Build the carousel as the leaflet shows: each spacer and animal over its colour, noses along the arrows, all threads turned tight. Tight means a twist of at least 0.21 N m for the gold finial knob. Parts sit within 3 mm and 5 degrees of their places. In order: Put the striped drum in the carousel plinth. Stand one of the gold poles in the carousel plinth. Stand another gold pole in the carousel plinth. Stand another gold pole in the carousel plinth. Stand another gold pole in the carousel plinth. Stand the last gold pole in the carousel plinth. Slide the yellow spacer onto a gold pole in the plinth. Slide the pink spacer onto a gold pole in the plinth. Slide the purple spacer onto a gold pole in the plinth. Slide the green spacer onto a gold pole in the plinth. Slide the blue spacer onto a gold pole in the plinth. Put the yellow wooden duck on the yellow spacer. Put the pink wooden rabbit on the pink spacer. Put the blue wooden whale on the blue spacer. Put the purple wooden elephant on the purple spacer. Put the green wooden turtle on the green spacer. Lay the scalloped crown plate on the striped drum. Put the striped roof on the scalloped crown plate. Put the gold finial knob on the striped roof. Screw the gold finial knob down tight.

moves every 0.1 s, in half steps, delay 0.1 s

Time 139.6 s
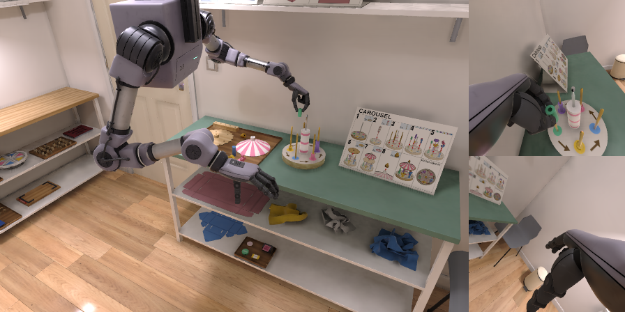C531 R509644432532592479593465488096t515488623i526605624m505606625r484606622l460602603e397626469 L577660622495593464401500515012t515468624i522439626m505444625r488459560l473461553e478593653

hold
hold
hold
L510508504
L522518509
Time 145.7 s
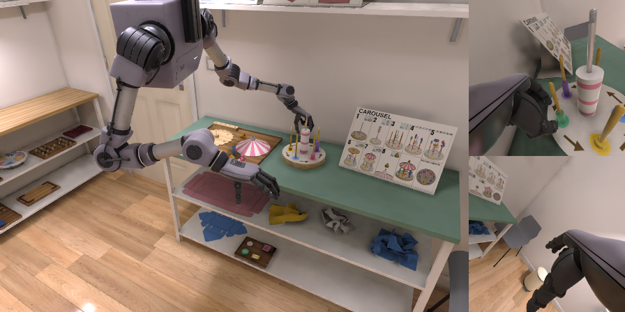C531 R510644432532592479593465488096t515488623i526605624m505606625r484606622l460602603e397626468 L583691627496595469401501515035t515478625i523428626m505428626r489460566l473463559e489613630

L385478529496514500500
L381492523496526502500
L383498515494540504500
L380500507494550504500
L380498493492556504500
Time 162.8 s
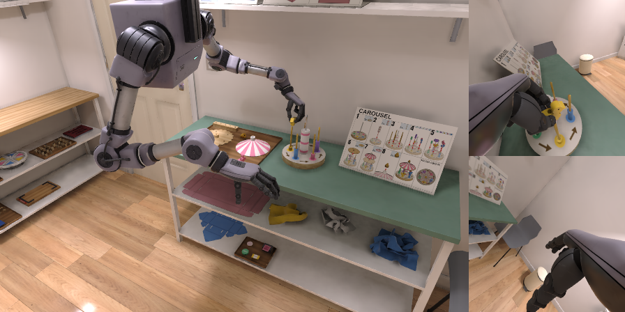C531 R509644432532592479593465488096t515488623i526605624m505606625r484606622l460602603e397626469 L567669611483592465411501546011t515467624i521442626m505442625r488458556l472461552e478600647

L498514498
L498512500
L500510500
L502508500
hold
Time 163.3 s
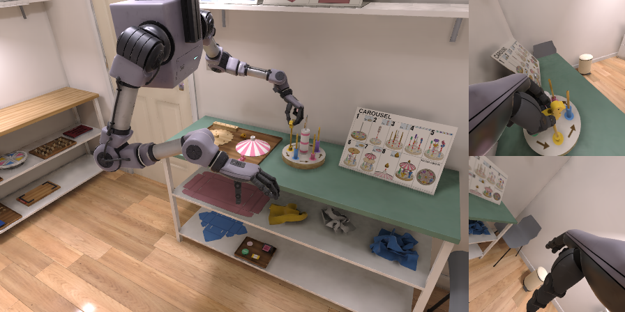C531 R509644432532592479593465488096t515488623i526605624m505606625r484606622l460602603e397626469 L567672610483592465411502546011t515467624i521442626m505442625r488458556l472461552e477602646

L500502500
hold
hold
L500518500
L500536502
L498552502
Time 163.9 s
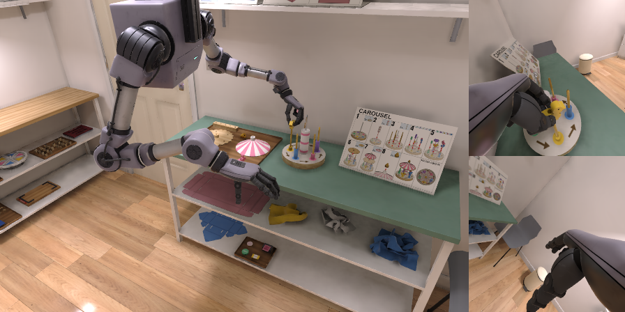C531 R510644432532592479593465488096t515488623i526605624m505606625r484606622l460602603e397626469 L567674611483592465411502546011t515467624i521442626m505442625r488458556l472461552e477604645

L500564502500502500500
L500570502
L500570502
L498566502
L500554500
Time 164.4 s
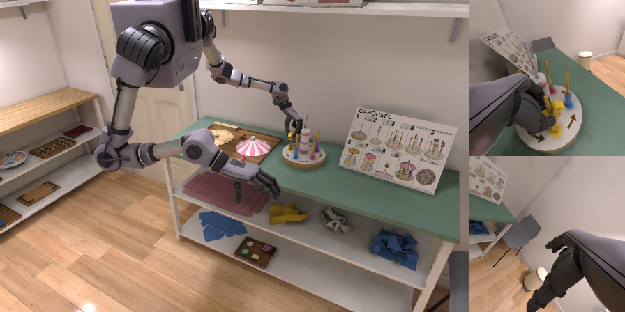C531 R509644432532592479593465488096t515488623i526605624m505606625r484606622l460602603e397626469 L566691611483592464412502547011t515467624i521442626m505442625r488458556l472461552e482613633

L500540500
L500526500500500500500t502485495i499509497m500507497r500499500l500499499
Lt500495499i500503499m500503499r500499500l500499500
Lt500501500i500499500m500499500r500501500l500501500
Lr500501500l500501501
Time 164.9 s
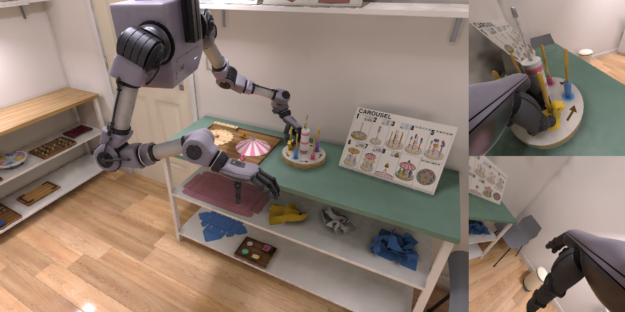C531 R510644432532592479593465488096t515488623i526605624m505606625r484606622l460602603e397626469 L566701611483592464412502547011t515468624i521441626m505442625r488457556l472460551e486617627

Li500499500m500499500
Lt500500499i500499500m500499500
Lt500503500i500497500m500497500
Lt500506500i501493500m500492500r500501503l500501502
Lm500493500r500501505l500501504
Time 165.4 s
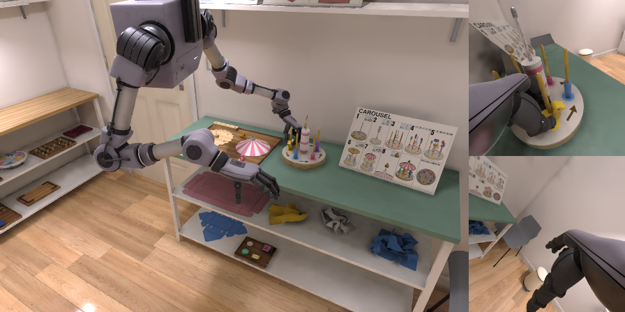C531 R509644432532592479593465488096t515488623i526605624m505606625r484606622l460602603e397626469 L566701611483592464412502547017t515471624i522438626m505439625r488458556l472461552e486617627

Lt500502500m500496500r500502506l500501505
L500498502t500499500r500501506l500501505
L504482508r500500505
L507462516500498500500t500501500i500499499m500499499r500500503l500500502
L505448526502490500500t500501500l500500501
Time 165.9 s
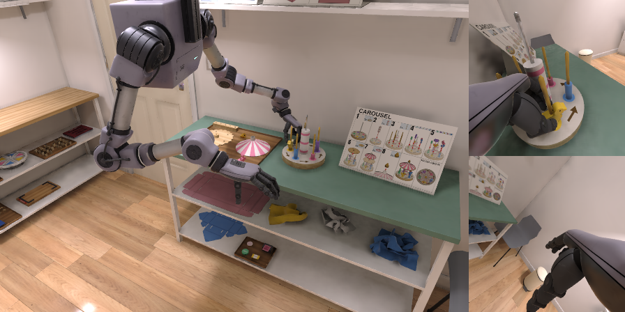C531 R509644432532592479593465488096t515488623i526605624m505606625r484606622l460602603e397626469 L567698612483592464412502547026t515474624i522433626m505433625r489460565l473463559e486616628

L499446532504480500500i500499500m500499500r500500501
L479454533506464502500
L461464526506452502500
L446482506504448502500
L440496490504448502500
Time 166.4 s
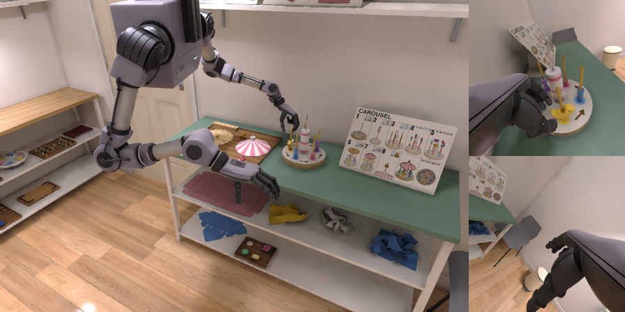C531 R509644432532592479593465488096t515488623i526605624m505606625r484606622l460602603e397626468 L562686620492593465402498519028t515475624i522432626m505432625r489460566l473463559e471607643

L437506479504448502500
L435512475504448502500
L435516477506446504500
L435518479506444506500
L435520481504444506500
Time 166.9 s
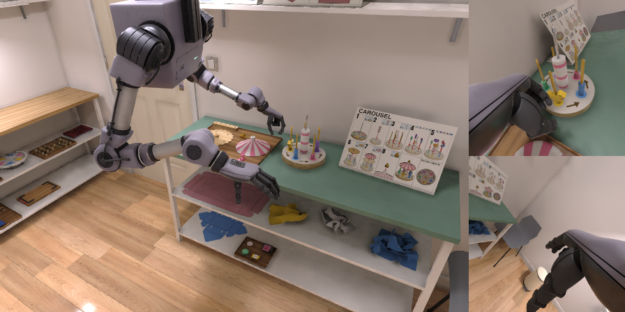C531 R509644432532592479593465488096t515488623i526605624m505606625r484606622l460602603e397626469 L545688615505595469405495470028t515475624i522432626m505432625r489460566l473463559e446610638

L435520481504444506500
L435522483504446508500
L433522483502444508500
L433522485502444508500
L435520485500446508500
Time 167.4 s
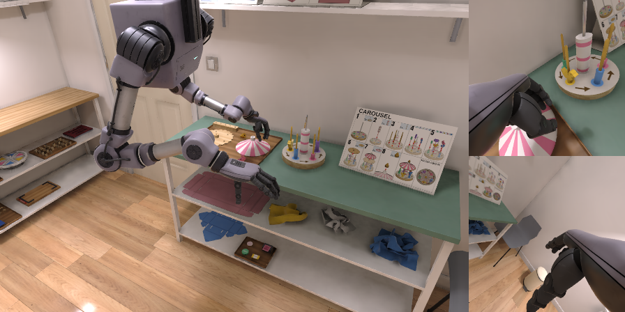C531 R509644432532592479593465488096t515488623i526605624m505606625r484606622l460602603e397626469 L528693610513596476433490426028t515475624i522432626m505432625r489460566l473463559e429618618

L437518485500448508500
L442512488500454508500
L454504490498462506500
L468496493498470504500
L482494497500482504500
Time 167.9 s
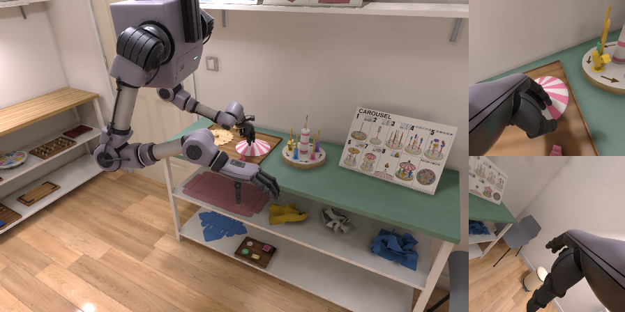C531 R509644432532592479593465488096t515488623i526605624m505606625r484606622l460602603e397626469 L513696607517597481471486405028t515475624i522432626m505432625r489460566l473463559e420620602

hold
hold
L500500500500500500500
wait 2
B504496503
B512489510
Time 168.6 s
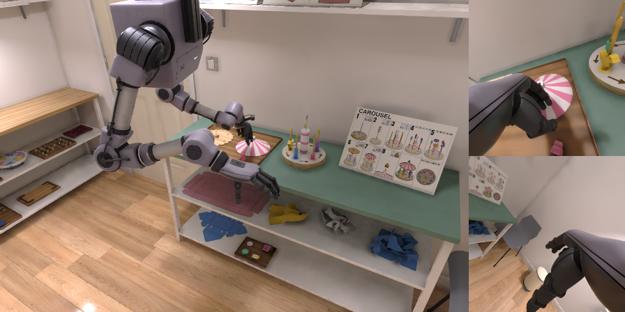C531 R509644432532592479593465488096t515488623i526605624m505606625r484606622l460602603e397626469 L511695607517597482477486404028t515475624i522432626m505432625r489460566l473463559e420620599

B522480519
B530471528
B538464534
B542461537
B545459540
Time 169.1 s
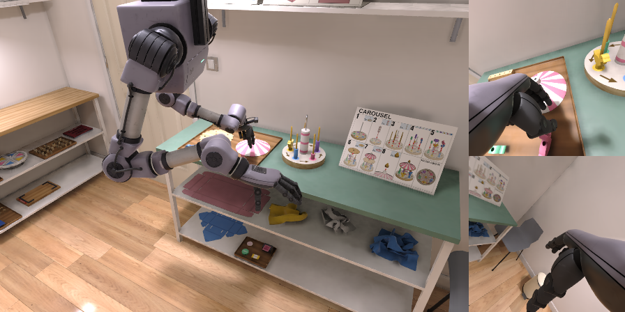C531 R526644423534592481594465496096t515488623i526605624m505606625r484606622l460602603e411626451 L514695598518597483484486402028t515475624i522432626m505432625r489460566l473463559e423620583

B544460539
B541462537
B535467532
B527474525
B517484516
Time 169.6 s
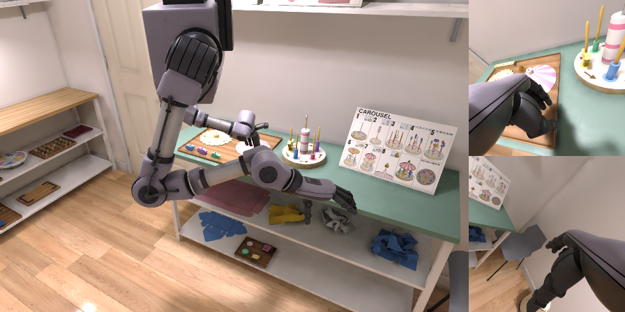C531 R558644410536592486593465509096t515488623i526605624m505606625r484606622l460602603e440626422 L522695582520597486498486401028t515475624i522432626m505432625r489460566l473463559e433620555

B507493507
hold
hold
hold
hold
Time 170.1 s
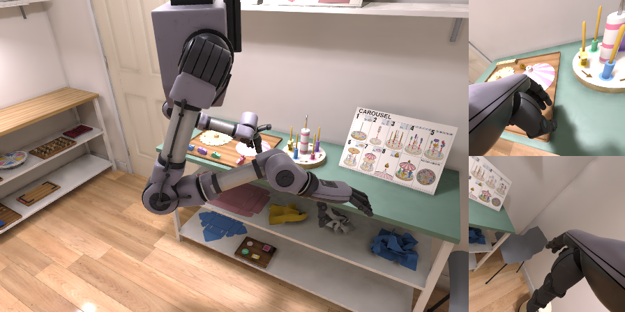C531 R564644409536592488593465512096t515488623i526605624m505606625r484606622l460602603e446626417 L523695579520597487501486401028t515475624i522432626m505432625r489460566l473463559e436620549

hold
L488508504502490498500
L474514509504480494500
L455516514506470492500
L445512518508462490500
